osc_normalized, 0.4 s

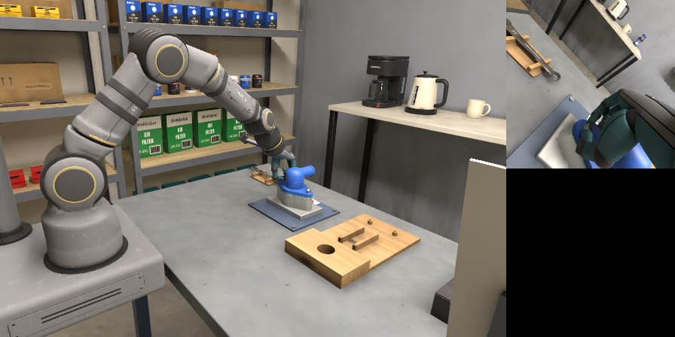R 594 31 891, -1 1 -100, 100 0 -1, 3, tips 14 28 90, 15 49 92, 6 38 62. Base. Camera -43 -661 1266, 57 75 -34, 80 -60 2

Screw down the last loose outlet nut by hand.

[0.000, 0.002, -0.001, 0.000, 0.000, 0.000, 0.76, -0.009, -0.046, 0.008, 0.000, 0.056, 0.014, 0.000, 0.000, 0.000, 0.000, 0.000, 0.000]
